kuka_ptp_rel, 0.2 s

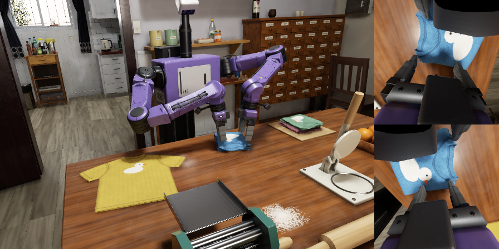R joints 61 31 113 118 25 124 151, 408 -38 60, 6 12 -99, 90 -44 0, 58. L joints 108 31 65 105 -50 -79 -27, 454 58 58, -6 -12 -99, -90 44 0, 94. Torso joints 641. Base. Camera 1282 -696 531, -82 45 -35, 50 87 -5

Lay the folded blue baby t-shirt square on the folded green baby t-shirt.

R: PTP_REL {A1 -0.21, A2 0.10, A3 -0.07, A4 0.24, A5 -0.12, A6 -0.09, A7 0.16}
L: PTP_REL {A1 -0.12, A2 -0.13, A3 -0.05, A4 -0.02, A5 -0.16, A6 0.19, A7 0.02}
L: GRIP(58.0)
